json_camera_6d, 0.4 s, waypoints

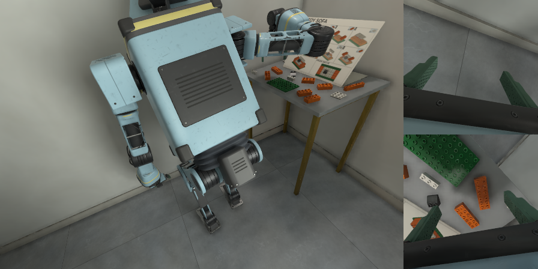R 423 -449 1063, 18 76 62, -96 0 28, 110. L -284 336 1292, 13 30 95, 85 -53 5, 110. Base. Camera 1251, -18 -76 -63
{"right": {"position": [0.423, -0.449, 1.063], "rotation": [-0.215, 0.650, -0.729, -0.960, -0.003, 0.281], "gripper": 0.110}, "left": {"position": [-0.284, 0.336, 1.292], "rotation": [-0.514, -0.797, 0.317, 0.849, -0.527, 0.051], "gripper": 0.110}, "base": [0.000, 0.000, 0.000]}

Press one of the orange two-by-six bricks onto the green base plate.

{"right": {"position": [0.423, -0.448, 1.062], "rotation": [-0.215, 0.650, -0.729, -0.960, -0.003, 0.280], "gripper": 0.110}, "left": {"position": [-0.284, 0.335, 1.292], "rotation": [-0.514, -0.798, 0.315, 0.849, -0.526, 0.051], "gripper": 0.110}, "base": [0.054, 0.001, -0.023]}
